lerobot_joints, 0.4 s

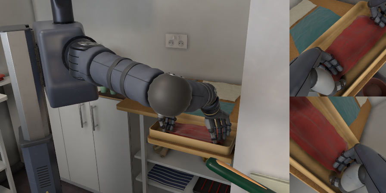R joints 83 76 -105 115 61 -41 6, 482 -329 894, 7 -24 -97, 76 64 -11, 19, tips 15 30 124, 21 64 125, 4 64 125, -13 64 122, -27 66 109. L joints 56 -9 -90 101 24 -107 120, 365 -176 893, -3 -24 -97, -95 -30 11, 19, tips 15 -30 124, 21 -64 125, 4 -64 125, -13 -64 122, -27 -66 109. Torso joints 720. Base. Camera -102 -1018 1421, 38 85 -37, 91 -42 -3
{"right_j1.pos": 82.8, "right_j2.pos": 75.7, "right_j3.pos": -105.1, "right_j4.pos": 115.2, "right_j5.pos": 61.2, "right_j6.pos": -40.7, "right_j7.pos": 6.4, "right_grip.pos": 20, "right_thumb_x.pos": 15.0, "right_thumb_y.pos": 29.6, "right_thumb_z.pos": 124.4, "right_index_x.pos": 21.0, "right_index_y.pos": 63.7, "right_index_z.pos": 125.3, "right_middle_x.pos": 4.3, "right_middle_y.pos": 64.0, "right_middle_z.pos": 125.2, "right_ring_x.pos": -12.7, "right_ring_y.pos": 63.9, "right_ring_z.pos": 121.5, "right_little_x.pos": -27.5, "right_little_y.pos": 66.5, "right_little_z.pos": 109.5, "left_j1.pos": 56.2, "left_j2.pos": -9.1, "left_j3.pos": -89.7, "left_j4.pos": 100.7, "left_j5.pos": 24.4, "left_j6.pos": -107.5, "left_j7.pos": 120.4, "left_grip.pos": 20, "left_thumb_x.pos": 15.0, "left_thumb_y.pos": -30.0, "left_thumb_z.pos": 124.2, "left_index_x.pos": 21.1, "left_index_y.pos": -63.9, "left_index_z.pos": 125.0, "left_middle_x.pos": 4.2, "left_middle_y.pos": -63.6, "left_middle_z.pos": 125.1, "left_ring_x.pos": -12.6, "left_ring_y.pos": -64.4, "left_ring_z.pos": 121.6, "left_little_x.pos": -27.2, "left_little_y.pos": -66.1, "left_little_z.pos": 109.3, "t1.pos": 720.3, "forward.pos": 0.0, "left.pos": 0.0, "turn_left.pos": 0.0}

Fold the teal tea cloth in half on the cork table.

{"right_j1.pos": 83.8, "right_j2.pos": 76.4, "right_j3.pos": -104.4, "right_j4.pos": 115.8, "right_j5.pos": 63.3, "right_j6.pos": -41.6, "right_j7.pos": 5.1, "right_grip.pos": 48, "right_thumb_x.pos": 15.0, "right_thumb_y.pos": 15.8, "right_thumb_z.pos": 124.4, "right_index_x.pos": 21.0, "right_index_y.pos": 76.7, "right_index_z.pos": 125.3, "right_middle_x.pos": 4.3, "right_middle_y.pos": 77.0, "right_middle_z.pos": 125.2, "right_ring_x.pos": -12.7, "right_ring_y.pos": 78.0, "right_ring_z.pos": 121.5, "right_little_x.pos": -27.5, "right_little_y.pos": 80.3, "right_little_z.pos": 109.5, "left_j1.pos": 57.7, "left_j2.pos": -9.2, "left_j3.pos": -89.2, "left_j4.pos": 101.9, "left_j5.pos": 25.6, "left_j6.pos": -108.6, "left_j7.pos": 120.9, "left_grip.pos": 48, "left_thumb_x.pos": 14.9, "left_thumb_y.pos": -16.1, "left_thumb_z.pos": 124.2, "left_index_x.pos": 21.1, "left_index_y.pos": -78.0, "left_index_z.pos": 125.0, "left_middle_x.pos": 4.2, "left_middle_y.pos": -77.7, "left_middle_z.pos": 125.0, "left_ring_x.pos": -12.6, "left_ring_y.pos": -78.5, "left_ring_z.pos": 121.6, "left_little_x.pos": -27.2, "left_little_y.pos": -80.2, "left_little_z.pos": 109.4, "t1.pos": 720.2, "forward.pos": 0.0, "left.pos": 0.0, "turn_left.pos": 0.0}
